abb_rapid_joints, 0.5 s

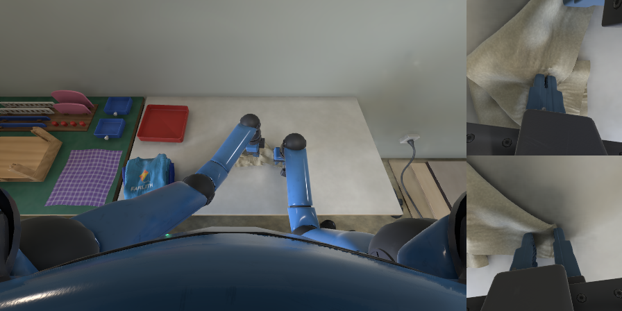R joints 0 2 99 -1 -92 3, 485 -215 16, 17 -1 -99, -4 -100 0, 24. L joints -31 30 59 11 -85 -72, 525 -106 18, -4 -20 -98, -98 21 -1, 2. Torso joints 687. Base. Camera 92 1 813, 47 0 -88, 1 -100 0
T_ROB_R: MoveAbsJ [-0.3,2.1,99.1,-0.5,-91.5,2.5], vmax, fine, tool0;
T_ROB_R: g_MoveTo 24.3;
T_ROB_L: MoveAbsJ [-31.3,30.3,59.1,11.3,-85.2,-71.5], vmax, fine, tool0;
T_ROB_L: g_MoveTo 2.1;
Set_torso [686.6];
Set_base [0.0,0.0,0.0];

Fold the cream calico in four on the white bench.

T_ROB_R: MoveAbsJ [-0.6,1.6,100.2,-0.5,-91.8,2.3], vmax, fine, tool0;
T_ROB_R: g_MoveTo 24.4;
T_ROB_L: MoveAbsJ [-31.3,30.3,58.6,11.4,-85.0,-71.6], vmax, fine, tool0;
T_ROB_L: g_MoveTo 3.3;
Set_base [0.0,0.1,0.0];
